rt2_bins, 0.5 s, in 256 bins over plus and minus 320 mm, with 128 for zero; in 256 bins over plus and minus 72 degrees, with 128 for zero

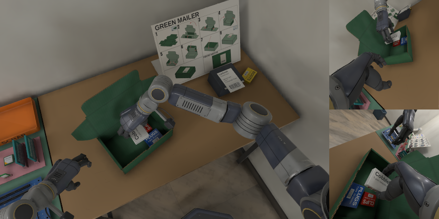R 604 21 114, 15 -1 -99, 2 100 -1, 54, tips 15 10 125, 24 78 125, 6 79 125, -10 43 56, -22 42 51. L 555 252 137, 11 -16 -98, -56 81 -19, 53, tips 15 -13 124, 24 -81 125, 6 -81 125, -10 -40 66, -21 -39 60. Base. Camera 268 109 883, 39 -26 -88, -56 -83 -1

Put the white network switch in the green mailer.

0 132 136 97 129 128 140 149 128 128 128 128 128 128 128 128 128 128 128 128 128 128 128 128 128 128 128 128 128 115 128 128 128 128 128 128 128 128 128 128 128 128 128 128 128 128 128 128
